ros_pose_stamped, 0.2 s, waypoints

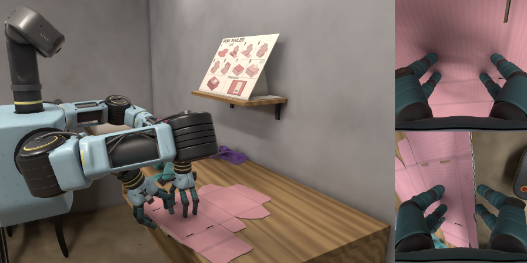R 353 -64 67, 49 -1 -87, -87 1 -49, 49, tips 19 -33 131, 19 32 131, -19 33 131, -19 -33 131. L 483 33 16, 1 -1 -100, 1 100 -1, 81, tips 18 53 130, 19 -44 131, -19 -43 131, -19 41 130. Base. Camera 42 -861 528, 47 85 -24, 87 -49 0
right_pose: {position: {x: 0.3529, y: -0.0641, z: 0.0666}, orientation: {x: -0.681, y: 0.688, z: -0.179, w: 0.177}}
right_gripper: {position: 0.0489}
right_thumb: {thumb_x: 0.0187, thumb_y: -0.0328, thumb_z: 0.1309}
right_index: {index_x: 0.0186, index_y: 0.0322, index_z: 0.1306}
right_middle: {middle_x: -0.0186, middle_y: 0.0325, middle_z: 0.1314}
right_ring: {ring_x: -0.0186, ring_y: -0.0327, ring_z: 0.1309}
left_pose: {position: {x: 0.4832, y: 0.0329, z: 0.0164}, orientation: {x: 0.003, y: 1.000, z: -0.003, w: 0.006}}
left_gripper: {position: 0.0812}
left_thumb: {thumb_x: 0.0184, thumb_y: 0.0533, thumb_z: 0.1304}
left_index: {index_x: 0.0186, index_y: -0.0441, index_z: 0.1307}
left_middle: {middle_x: -0.0186, middle_y: -0.0433, middle_z: 0.1311}
left_ring: {ring_x: -0.0186, ring_y: 0.0409, ring_z: 0.1305}
base: {forward: 0.0000, left: 0.0000, turn_left: 0.000}

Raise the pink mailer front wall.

right_pose: {position: {x: 0.3849, y: -0.0643, z: 0.0806}, orientation: {x: -0.674, y: 0.681, z: -0.203, w: 0.201}}
right_thumb: {thumb_x: 0.0187, thumb_y: -0.0333, thumb_z: 0.1307}
right_index: {index_x: 0.0186, index_y: 0.0326, index_z: 0.1306}
right_middle: {middle_x: -0.0186, middle_y: 0.0283, middle_z: 0.1301}
right_ring: {ring_x: -0.0186, ring_y: -0.0331, ring_z: 0.1309}
left_pose: {position: {x: 0.4804, y: 0.0345, z: 0.0028}, orientation: {x: 0.003, y: 1.000, z: -0.004, w: 0.001}}
left_gripper: {position: 0.0902}
left_thumb: {thumb_x: 0.0184, thumb_y: 0.0493, thumb_z: 0.1313}
left_index: {index_x: 0.0186, index_y: -0.0544, index_z: 0.1300}
left_middle: {middle_x: -0.0186, middle_y: -0.0542, middle_z: 0.1301}
left_ring: {ring_x: -0.0186, ring_y: 0.0479, ring_z: 0.1315}
base: {forward: -0.0001, left: 0.0000, turn_left: 0.000}
